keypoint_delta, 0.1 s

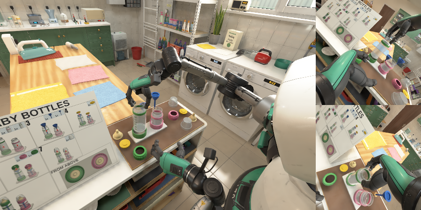R -54 361 468, -1 100 -1, -96 -1 29, 40, tips 15 18 125, 24 73 125, 6 73 125, -10 43 56, -22 42 51. L 67 462 354, -2 34 94, 100 0 2, 70, tips 15 -4 125, 24 -89 126, 6 -90 126, -10 -40 66, -21 -39 60. Base. Camera 1420, 4 61 79, 100 -6 0

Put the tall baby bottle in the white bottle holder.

R498513503485501504513501496t501519497i499490498m501492498r500500500l500500500 L500500500505500500496500500t500500500i500500500m500500500r500500500l500500500 B500500500
